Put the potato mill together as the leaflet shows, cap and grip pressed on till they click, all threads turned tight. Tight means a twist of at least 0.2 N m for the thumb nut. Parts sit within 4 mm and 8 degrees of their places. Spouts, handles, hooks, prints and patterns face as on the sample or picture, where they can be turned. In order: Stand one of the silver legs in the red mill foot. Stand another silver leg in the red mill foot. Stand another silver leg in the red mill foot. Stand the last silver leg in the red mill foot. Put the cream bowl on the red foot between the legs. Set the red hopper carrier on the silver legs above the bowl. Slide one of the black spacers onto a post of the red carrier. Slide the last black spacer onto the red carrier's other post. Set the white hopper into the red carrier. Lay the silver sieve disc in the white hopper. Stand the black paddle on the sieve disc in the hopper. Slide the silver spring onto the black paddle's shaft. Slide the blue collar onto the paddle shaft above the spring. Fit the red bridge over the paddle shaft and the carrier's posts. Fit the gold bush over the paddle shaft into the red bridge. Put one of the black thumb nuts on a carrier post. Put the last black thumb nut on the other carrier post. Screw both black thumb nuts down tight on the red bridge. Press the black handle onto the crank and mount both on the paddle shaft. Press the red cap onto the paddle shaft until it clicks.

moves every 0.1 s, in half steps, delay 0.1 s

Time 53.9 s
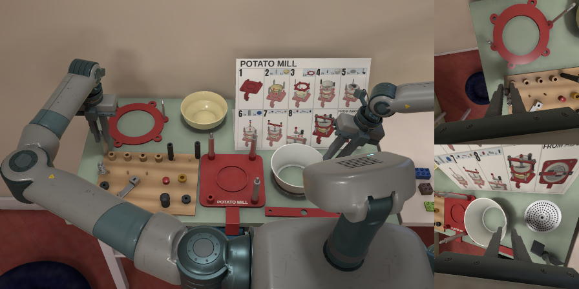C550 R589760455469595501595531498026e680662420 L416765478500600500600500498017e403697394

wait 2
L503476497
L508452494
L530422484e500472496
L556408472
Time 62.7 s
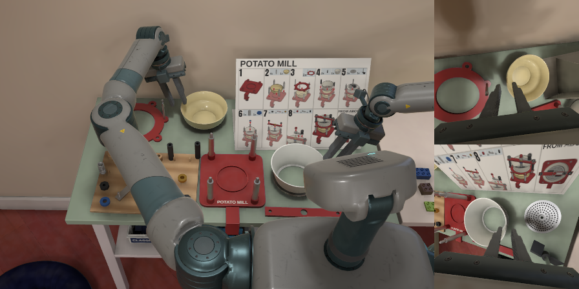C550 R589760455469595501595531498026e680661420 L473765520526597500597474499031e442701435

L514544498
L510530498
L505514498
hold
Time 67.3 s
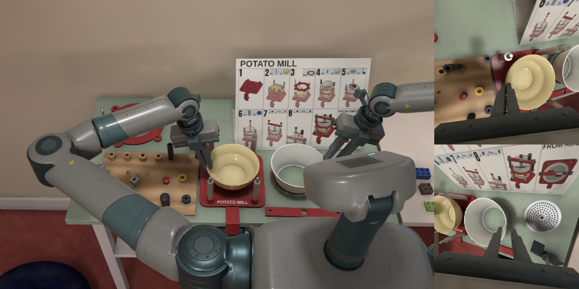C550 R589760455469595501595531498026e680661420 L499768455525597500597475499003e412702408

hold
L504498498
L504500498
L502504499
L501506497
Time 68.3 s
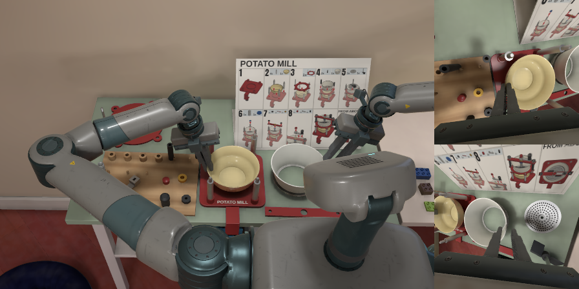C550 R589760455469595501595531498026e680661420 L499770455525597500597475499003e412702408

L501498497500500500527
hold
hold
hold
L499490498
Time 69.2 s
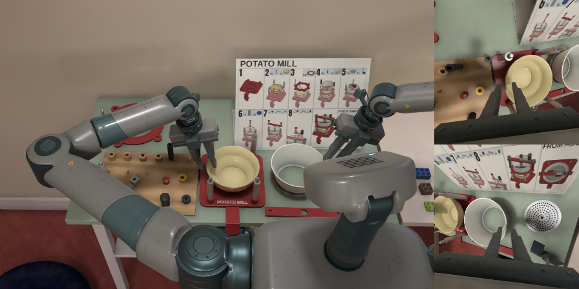C550 R589760455469595501595531498026e680662420 L498766455525597500597475499030e411701407

L449466561499506507500
L432474586501510511508e518482525
L421482600501512513500e521484532
L414492605503514516511e530486537
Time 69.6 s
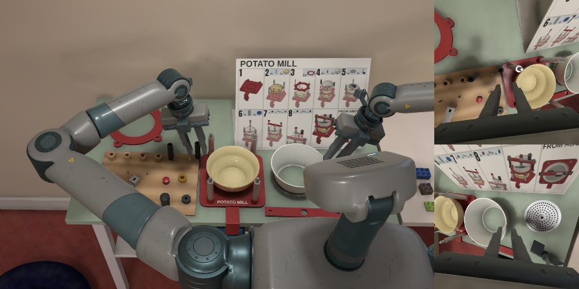C550 R589760455469595501595531498026e680661420 L489760466521598498598479495038e412699409

L410500607502516519500e534492541
L411508609505516520500e543496551
L411514609505516520500e545498550
L413524608504516518500e551500554
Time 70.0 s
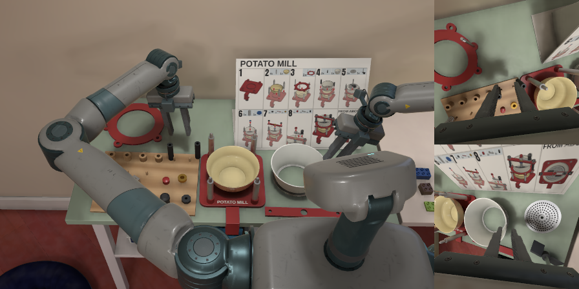C550 R589760455469595501595531498026e680661420 L474761485512599498598488486043e417697415

L414536605504516518500
L420552598505514515500
L430572587506510513500
L445580567504506509500
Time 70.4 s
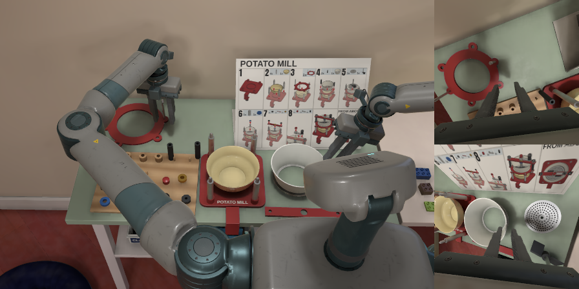C550 R589760455469595501595531498026e680661420 L461767502504600498597496477043e425697423

L465576543503504507500
L481558522
L493534508
hold
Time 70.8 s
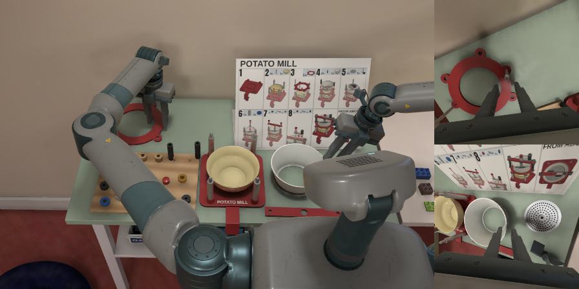C550 R589760455469595501595531498026e680661420 L455779510500600499597499475043e431703428

hold
hold
hold
L501508497
L503518497
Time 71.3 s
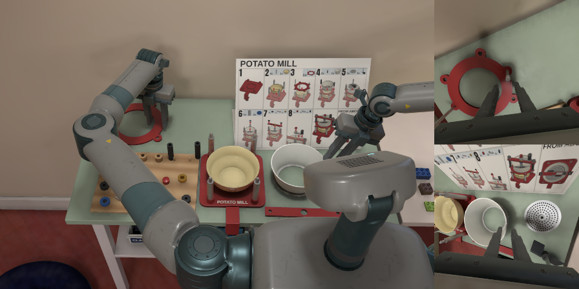C550 R589760455469595501595531498026e680661420 L454780510500600500597500475043e432704428

L503522497
L501522497
hold
hold
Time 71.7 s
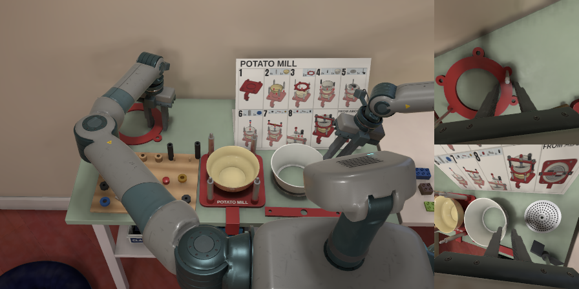C550 R589760455469595501595531498026e680661420 L455784510500600500597500475043e432706428

hold
L501498497500500500477
hold
hold
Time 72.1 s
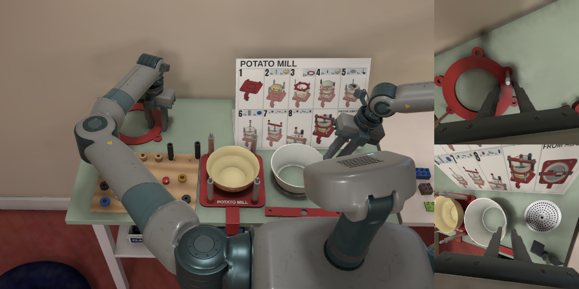C550 R589760455469595501595531498026e680661420 L454785510500600500597500475032e432707428

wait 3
L503478497
L505456496
L515422489e494458496
L529398478
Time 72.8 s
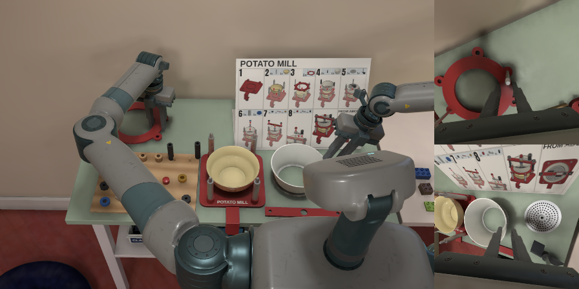C550 R589761455469595501595531498026e680661420 L455781509501600499597499475032e431706428

L548388460501502502500
L564392448501504502500
L576406436501506502500
L585420430501508502500
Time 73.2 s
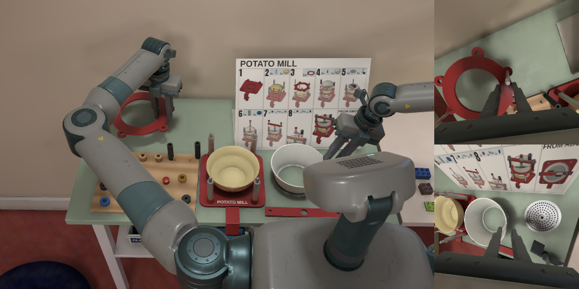C550 R589760455469595501595531498026e680662419 L463764503500600500597500474032e428697425

L593430424500508500500
L596440421498508501500e503474501
L601448418498508501500e510472507
L603454418498510501500
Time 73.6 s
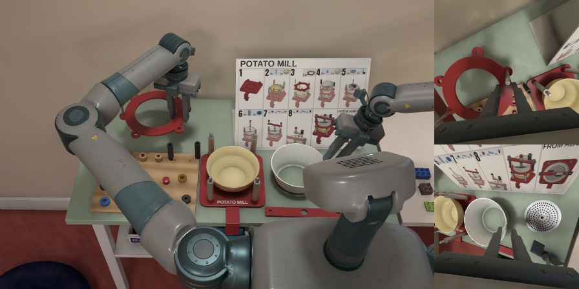C550 R589760455469595501595531498026e680662419 L478753491500600500595500470032e426692423

L605460417500510500500
L607464416500510500500
L607470416501510502500
L608476413499510503500
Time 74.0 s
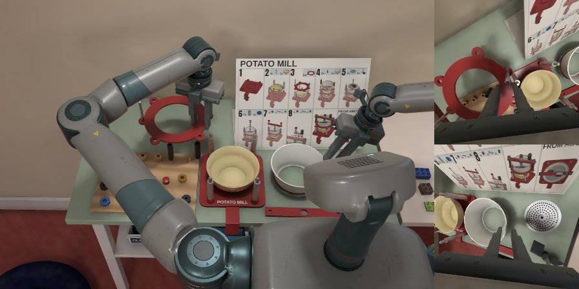C550 R589760455469595501595531498026e680662419 L495747478501600500594500465032e428689424

L608480413499512503500e544484535
L608484415500510500500e552482538
L610488414500510500500e558480540
L609492412500510500500
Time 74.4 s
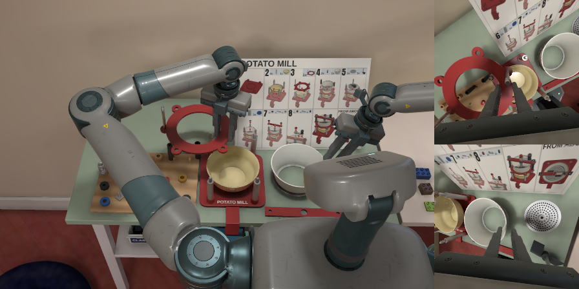C550 R589760455469595501595531498026e680661419 L512745464500600500592500460032e434686429

L606500414
L599506419500506500500
L582516434500506500500
L559520451
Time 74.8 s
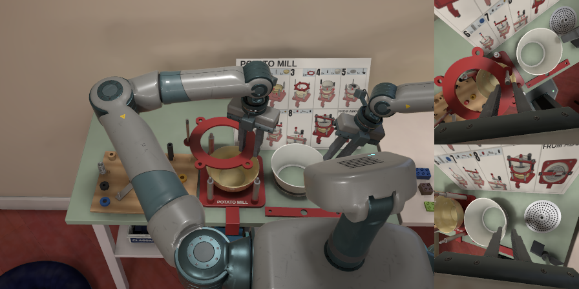C550 R589760455469595501595531498026e680662419 L529745450500600500590500457032e444684436

L533516472
hold
hold
L501498497501500502500
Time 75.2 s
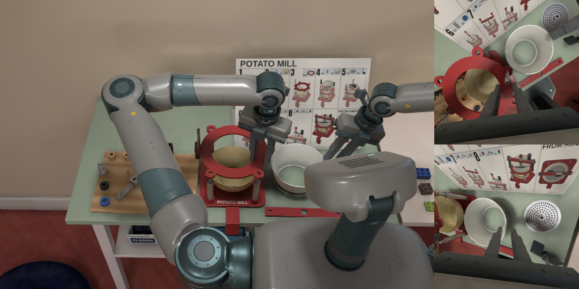C550 R589760455469595501595531498026e680662419 L535748446501600500589499455032e450685439

hold
L499496498502500504500
L499496498
hold
L499498498
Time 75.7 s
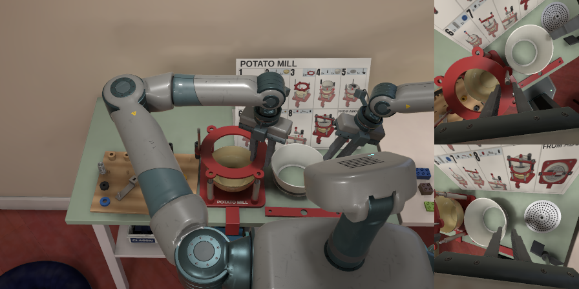C550 R589760455469595501595531498026e680662419 L535748445500600500589500455032e451685439

L499502498
L499506498
L499510498
L499510498
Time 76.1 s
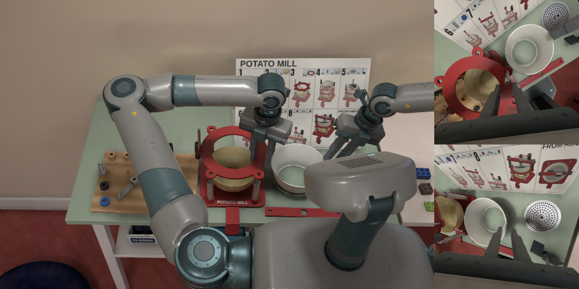C550 R589760455469595501595531498026e680662419 L535749445500600500589500455032e451685440

L499510498
L499510498
L499510498
L499510498
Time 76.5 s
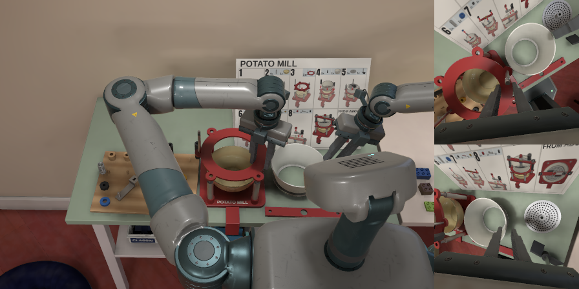C550 R589760455469595501595531498026e680662419 L535751446500600500589500455032e451687440

L499510498
L499510498
L499510498
L499510498
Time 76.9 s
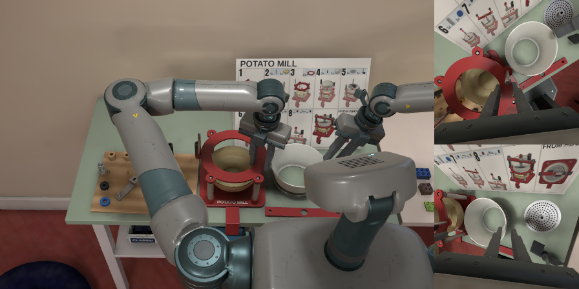C550 R589760455469595501595531498026e680662419 L535754446500600500589500455032e451688440

L498510496
L498508496
hold
hold
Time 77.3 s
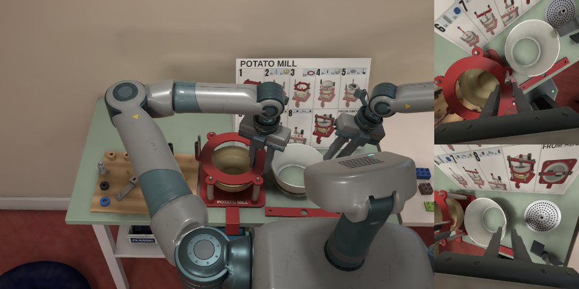C550 R589760455469595501595531498026e680662419 L535756445500600500589500455032e451690440

hold
L500494500
L500492500
L497494499
L499496498
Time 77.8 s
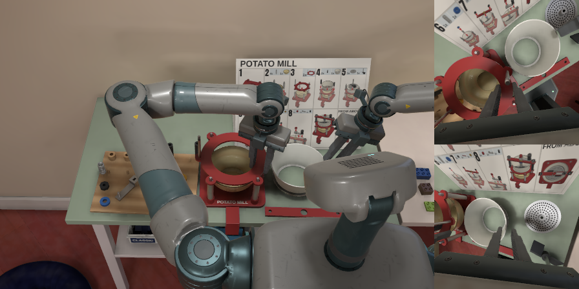C550 R589760455469595501595531498026e680662419 L535756446500600500589500455032e451690440

L499498498
L499498498
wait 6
L497496497
hold
hold
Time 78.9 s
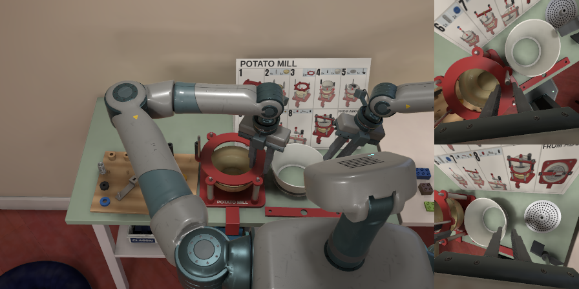C550 R589760455469595501595531498026e680662419 L535756446500600500589500455032e451690440

L499496498501502502500
hold
hold
L499494498
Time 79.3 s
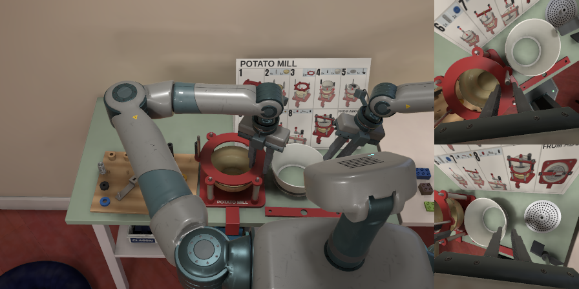C550 R589760455469595501595531498026e680662419 L535756445500600500589500455032e451690440

L499492498
hold
L499496498
hold
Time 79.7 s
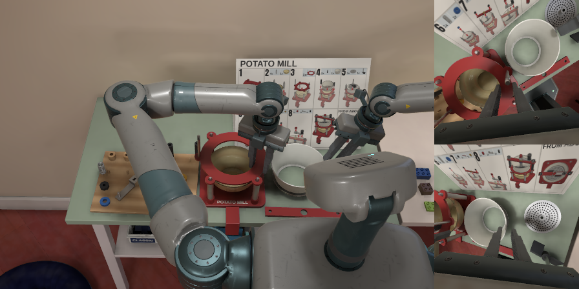C550 R589760455469595501595531498026e680662419 L535756445500600500589500454032e451690440

L501500497
hold
hold
L499496498
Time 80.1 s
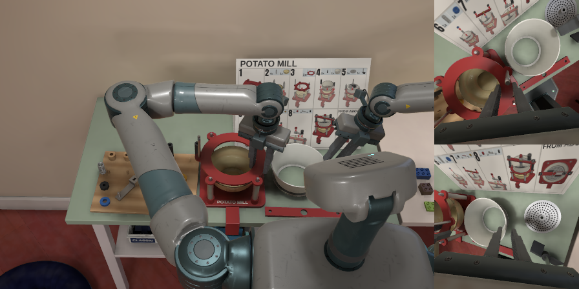C550 R589760455469595501595531498026e680662419 L535756445500600500589500454032e451690440

hold
L497494499
L498492501
hold
L499496498
hold
